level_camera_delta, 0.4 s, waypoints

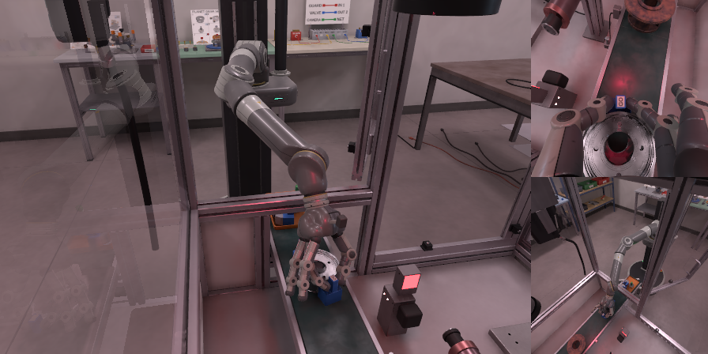R 154 631 614, 19 81 -55, -93 -4 -37, 18, tips 0 -22 175, 30 94 176, 0 19 178, -30 99 175. Base. Camera 695, 0 50 87, 100 1 0

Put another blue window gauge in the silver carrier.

R498466507501501501511t500495501i500520489m500507500r500515491 B500500500
